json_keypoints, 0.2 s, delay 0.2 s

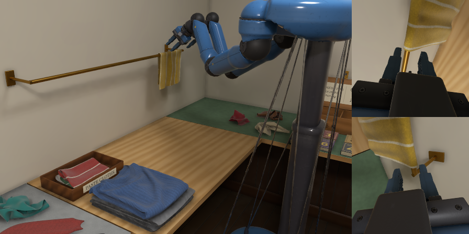R 697 -336 524, 73 -1 -68, 68 0 73, 34. L 697 -156 524, 74 0 -68, -68 0 -74, 34. Base. Camera -332 1453 769, 49 -80 -33, -85 -53 2
{"right": {"points": [608.5, -335.7, 605.2, 678.4, -336.3, 504.0, 714.8, -336.6, 543.3]}, "left": {"points": [608.8, -155.6, 604.9, 679.2, -155.4, 504.1, 715.4, -155.6, 543.7]}, "base": [0.0, 0.0, 0.000]}

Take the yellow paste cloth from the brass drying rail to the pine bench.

{"right": {"points": [642.5, -339.4, 588.7, 708.2, -339.8, 484.8, 746.2, -340.0, 522.7]}, "left": {"points": [643.1, -159.1, 587.8, 708.9, -159.2, 484.0, 746.9, -159.7, 521.9]}, "base": [-0.1, -0.1, 0.000]}
